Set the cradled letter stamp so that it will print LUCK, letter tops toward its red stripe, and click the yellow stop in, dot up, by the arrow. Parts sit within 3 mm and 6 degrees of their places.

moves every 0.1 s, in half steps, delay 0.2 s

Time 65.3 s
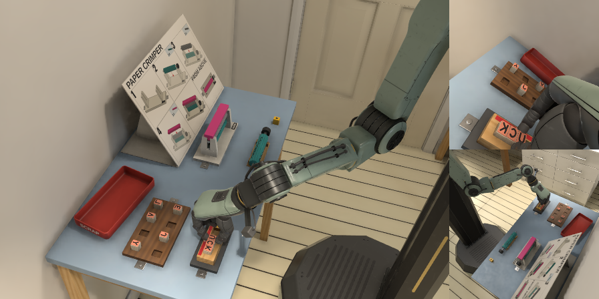C544 R497735417500600500407500536006t519537648i521571650m508554576r487552567e598681459

hold
Rt500499500i499501500
Rt500497500i499503500
Rt501493500i499510500m500499503r500498503
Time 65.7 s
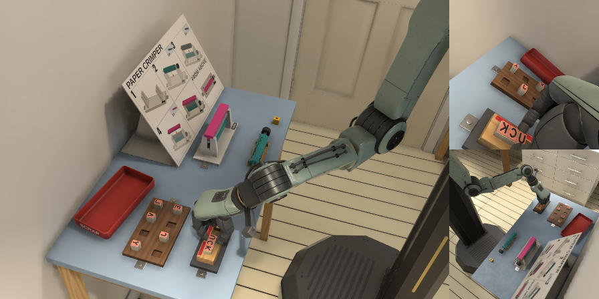C544 R497735417500600500407500536009t519535649i521572650m508554576r487552567e598681459

Ri499512499m500497505r500497507
Rt500497500i499508500m500499509r500497508
R497496500t500501500i500501500m500501506r500499507
R495484504t500502500m500500504r500500505
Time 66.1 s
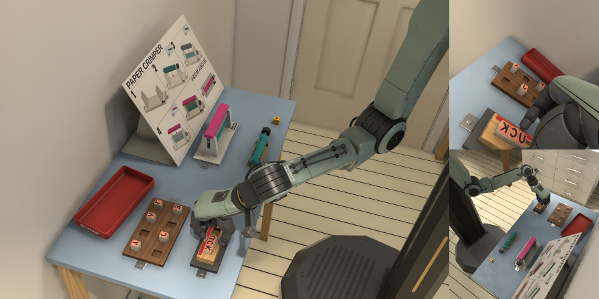C544 R497736417500600500407500536019t520529649i520582650m508552580r487549573e598681459

R486472512502500501500m500500503
R463472532r500500502
R441478551500498500500m500500503
R427488563500496500500m500500503
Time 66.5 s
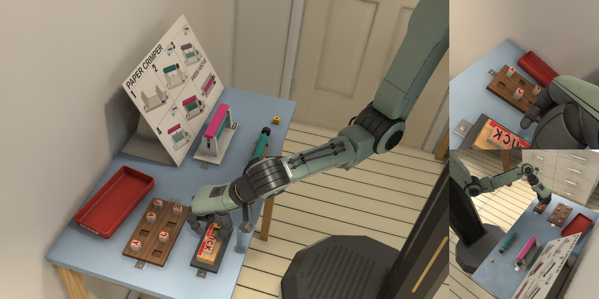C544 R494731419500600500407500536017t520531649i520582650m508552587r487549579e597681459

R422494567500496500500
R421498568m500501501
R422500567502498501500
R430500560500496503500
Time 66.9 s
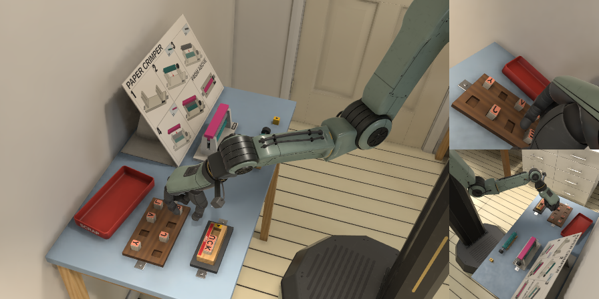C544 R478729433500600500406500533017t520531649i520582650m508552590r487549580e588679460

R440502553
R455502539
R471502526
R486500512502498501500
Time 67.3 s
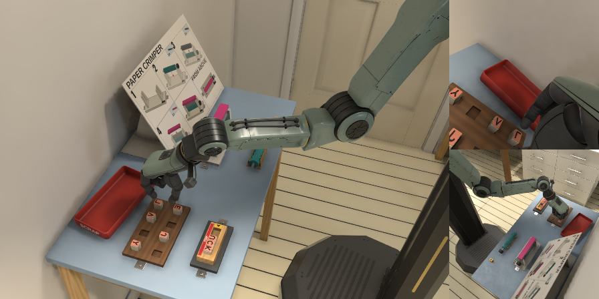C544 R464729446500600500405500532018t520531649i520582650m508552590r487549580e578675463

hold
hold
hold
R500512500
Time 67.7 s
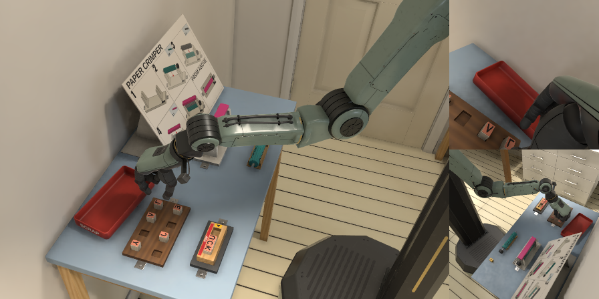C544 R461730448500600500405500531018t520531649i520582650m508552590r487549580e574674463

R500526500
R500534500
R500534500
R500528500
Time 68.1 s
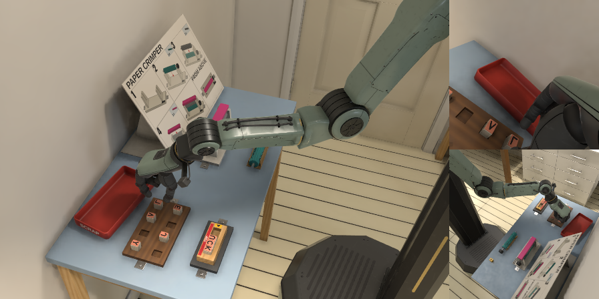C544 R461733448500600500405500531018t520531649i520582650m508552590r487549580e574674463

R500518500
R500508500
hold
hold
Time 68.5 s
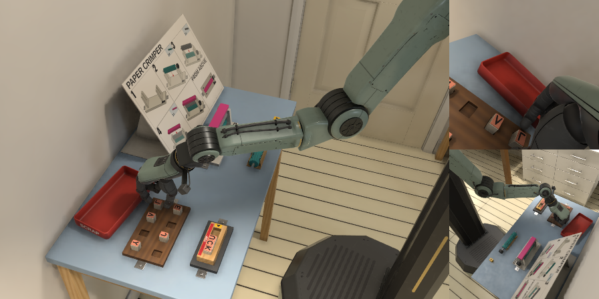C544 R461739448500600500405500531018t520531649i520582650m508552590r487549580e574673463

hold
Rt500503500i500497500
Rt500505500i500495500
Ri500495500
Rt499504500i500495500
Rt500504500i501495500
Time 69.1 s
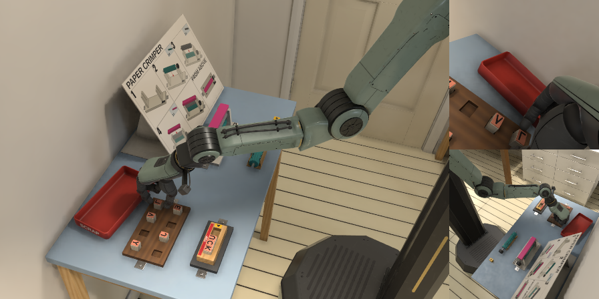C544 R461739448500600500405499531012t520534649i521579650m508553590r487549580e574673463

Rt500504500i501495500
Rt500504500i501495500
Rt500504499i500495499m500500499r500500499
R500500500498500499500t501510497i501490497m500500496r500500497
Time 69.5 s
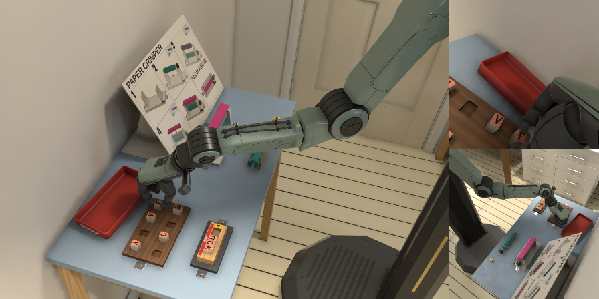C544 R461739448500600500405499531007t520538649i521574651m508553590r487549580e574673463

Rt501515495i502485494r500500496
R500494500i502486495m500500496
R500484500t502516495i503485495m500500496r500500497
R507472498500488500500m500500496r500500497
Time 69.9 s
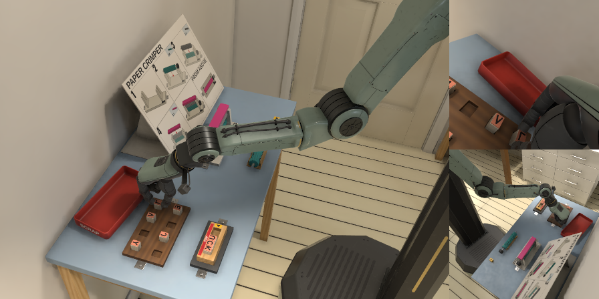C544 R461739448500600500405500531005t519539649i521572650m508553586r487549577e574673463

R514456491500464500500m500500496r500500497
R522454487500448500500m500500496r500501497
R524472485498442499500
R525494484498438499500t502515496m500500497r500501497
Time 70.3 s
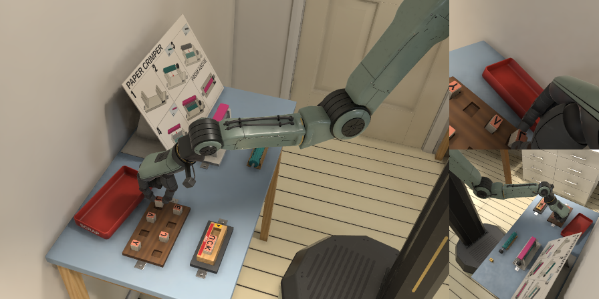C544 R462733447500600500402500519004t519539648i522573650m508553582r487549573e577675465

R522500484497438500500
R522500484498438499500m500501497r500501497
R525500484498438499500
R526500482498436499500
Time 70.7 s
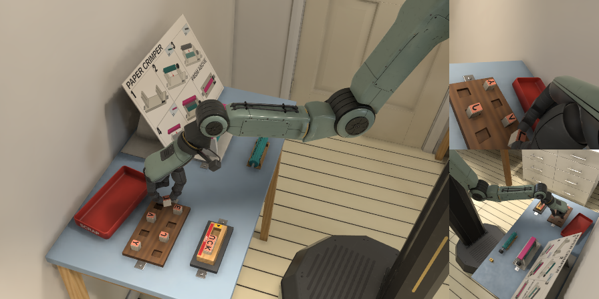C544 R468729443500600500404500474005t519539648i522573650m508553578r487550569e580677469

R529502482498434499500
R527500480498430499500
R528500479498424499500
R530500480498422499500
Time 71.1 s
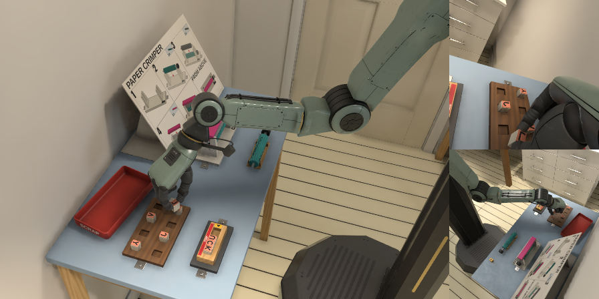C544 R473729439500600500427500432005t519539648i522573650m508554576r487551568e578676471

R531500478498420499500
R532500477498418499500t503515495r500501500
R532500477500416497500
R534500478500416497500
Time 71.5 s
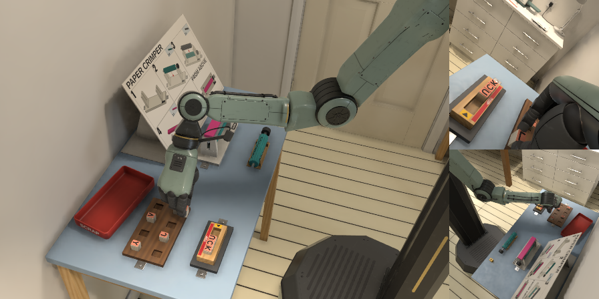C544 R480729435499600500477500403005t519539648i522573650m508554576r487551568e568671471

R534498478500418497500
R535498476500418497500
R536498475501416498500
R536502475501420498500
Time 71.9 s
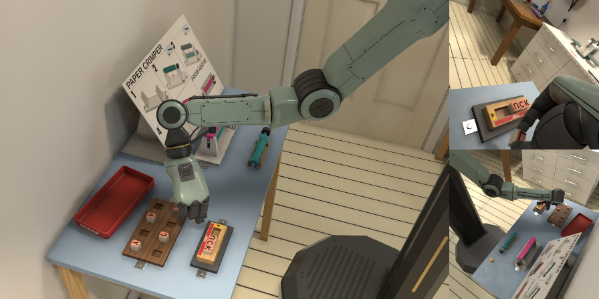C544 R487730430499600499539500408005t520539648i522573650m508554576r487552568e556662467

R536504475501428498500
R532504477501440498500
R525502484501458498500
R517502490501474498500
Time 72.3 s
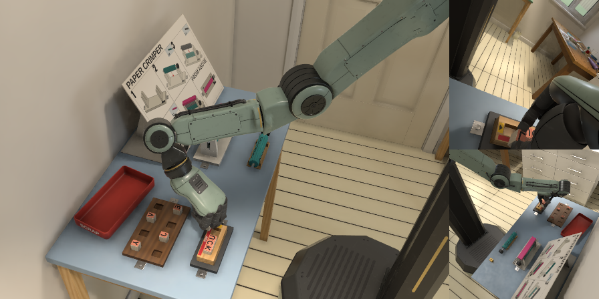C544 R495730424499600499584500446005t520539648i522573650m508554576r487552568e548653457

R508502496501488498500
hold
Rt503515496
hold
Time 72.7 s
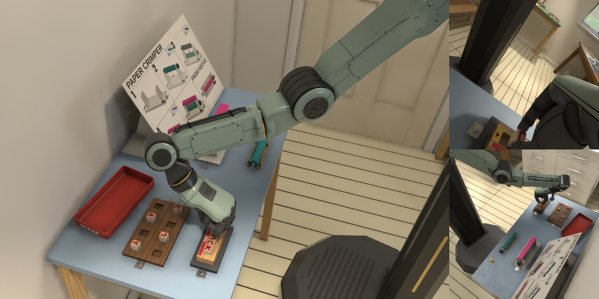C544 R499731422500600499594500466005t520539648i522573650m508554576r487552568e547651452

R500500500
R500504497500504500500
R499506494500506500500
R498506496
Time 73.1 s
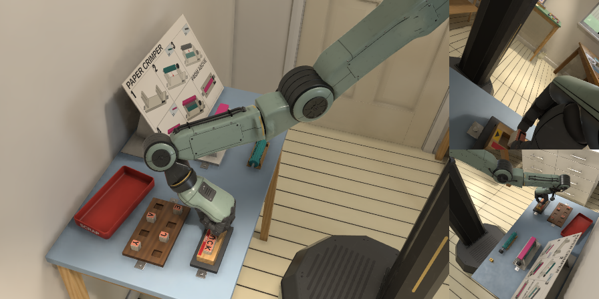C544 R499731422500600499594500466005t520539648i522573650m508554576r487552568e547651452

R498506499
R500508500
R500508500
R500508497
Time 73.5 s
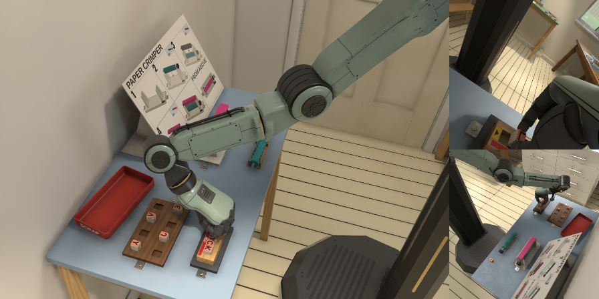C544 R499732421500600500593499464005t520539648i522573650m508554576r487552568e546650452

R500508497
R500508497
R498506499
R500504500
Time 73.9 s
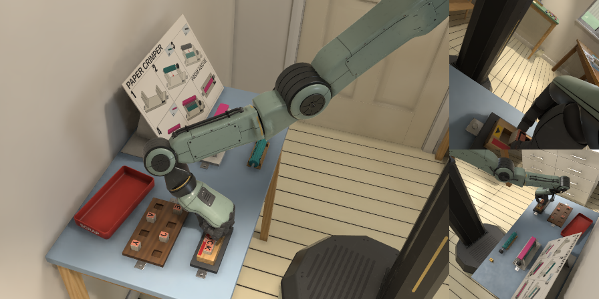C544 R499734421500600499593499464005t520539648i522573650m508554576r487552568e545648451

hold
hold
Rt503514496i501486496
Rt501506498i500494498
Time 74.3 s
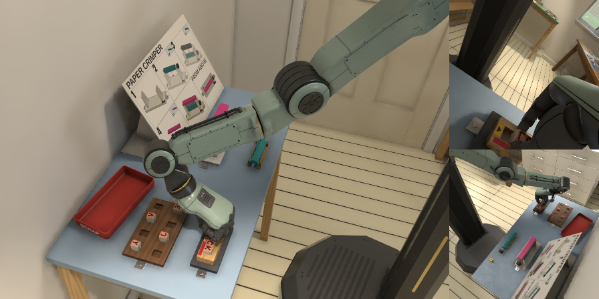C544 R499735421500600499593500464005t520539648i522573650m508554576r487552568e544647451

Rt499500500i501500500
Rt500499500i501501500
hold
Rt500499500i499501500
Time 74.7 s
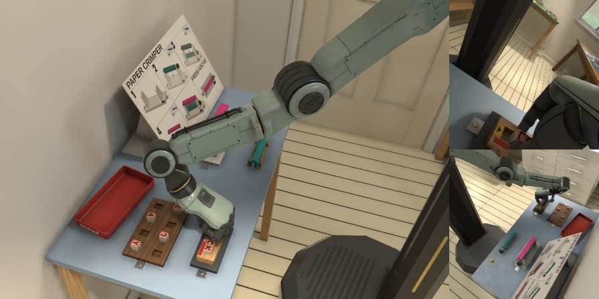C544 R499735421500600499593500464006t520538648i522573650m508554576r487552568e544647451

Rt500498500i499502500
Rt500494500i499506500m500499502r500499502
Rm500499506r500498506
Ri499504500m500500507r500497508
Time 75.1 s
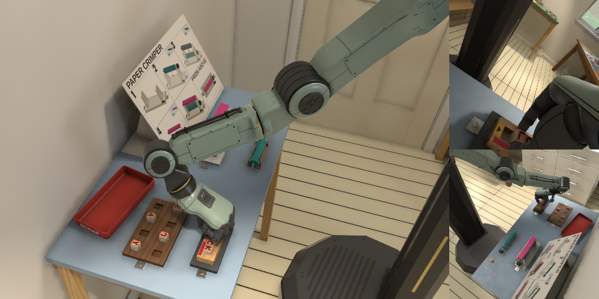C544 R499735421500600499593500464009t520536649i522575650m508554576r487552568e544647451

Rt499499500m500500507r500498508
Rm499500507r500499505
Rm499499506r500500503
R502488504502506501500r500500502
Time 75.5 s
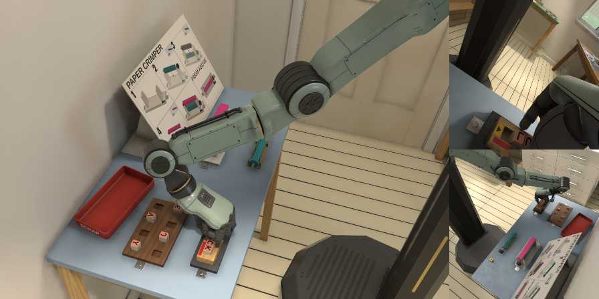C544 R499735420500600499593500464017t520531649i521581650m508553583r487548576e544647451

R504474511502512501500m500500502
R508474523500522500500
R511480536500536500500
R513486542501546498500
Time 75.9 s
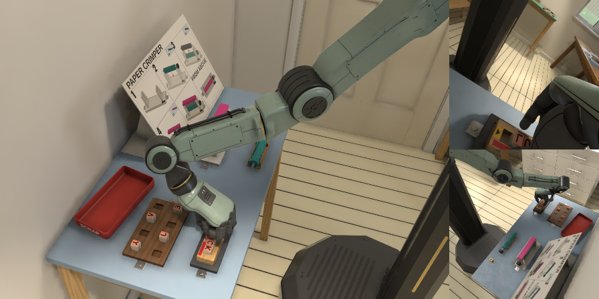C544 R499732422500600500591500458017t519531649i521581651m508552589r487548579e550655455

R513492552502556497500
R513496562502568497500
R517498570502578497500
R519498574502582497500
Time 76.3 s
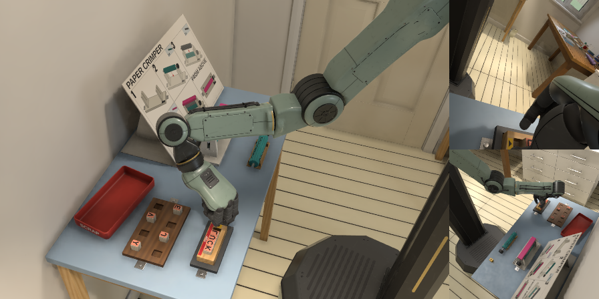C544 R501729431500600501573500432017t519531649i521581651m508552589r487548580e559664463

R521500576501584496500
R521500576499584494500
R521500578499582494500
R526500582501582496500
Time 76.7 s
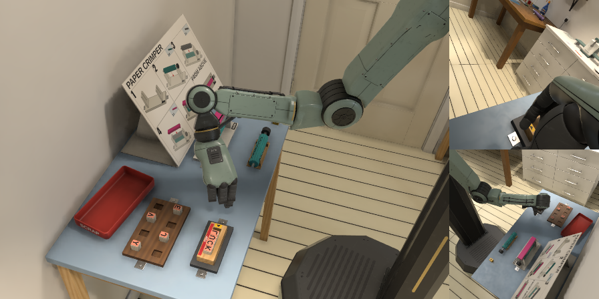C544 R505728446504600501520500402017t519531649i521581650m508552589r487548580e577675475

R529498587501580496500
R534498591498576496500
R539498595498574496500
R541500596500572497500
